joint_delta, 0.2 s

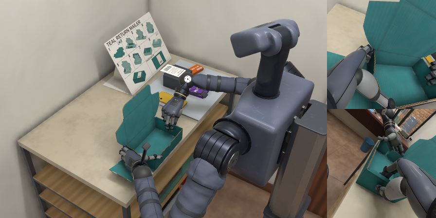R joints 34 37 -43 90 95 -71 -69, 471 -109 868, -2 24 -97, -10 97 24, 4, tips 15 38 123, 23 57 125, 7 57 124, -10 42 59, -22 40 53. L joints 0 40 -32 113 34 -26 73, 468 89 872, 14 -86 -50, -98 -20 6, 96, tips 24 36 107, 21 -129 108, 4 -127 111, -12 -123 111, -28 -118 92. Torso joints 741. Base. Camera -254 873 1980, 48 -61 -64, -78 -62 0

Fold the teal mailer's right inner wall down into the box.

R514501483506483500521497t502523490i499487494m499488494r500500499l500501499 L492489500490483511493500t492495503i500503502m500502501r500499499l499499498 T499 B500500500
